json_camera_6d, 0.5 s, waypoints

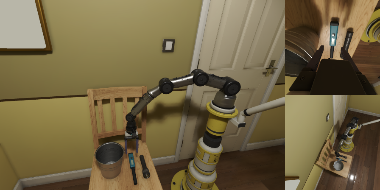R -71 371 961, 0 98 20, 98 -4 19, 59. Camera 1320, 3 -90 -44
{"arm": {"position": [-0.071, 0.371, 0.961], "rotation": [-0.196, -0.192, 0.962, 0.981, -0.043, 0.191], "gripper": 0.059}}

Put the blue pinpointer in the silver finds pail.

{"arm": {"position": [-0.071, 0.414, 0.982], "rotation": [-0.209, -0.189, 0.959, 0.978, -0.061, 0.201], "gripper": 0.059}}
